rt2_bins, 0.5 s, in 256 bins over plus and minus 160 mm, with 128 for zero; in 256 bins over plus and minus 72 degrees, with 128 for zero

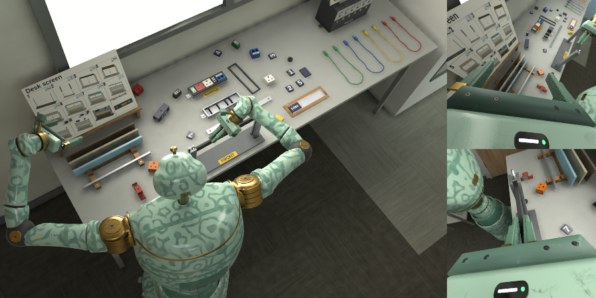R 418 -244 969, -18 75 -64, 97 23 0, 9. L 518 309 1172, 45 -65 -61, -82 -57 0, 110. Base. Camera -414 161 2642, 41 -23 -88, -35 -93 8

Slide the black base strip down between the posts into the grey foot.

0 127 128 43 129 128 128 255 128 128 128 128 128 128 0 128 128 128
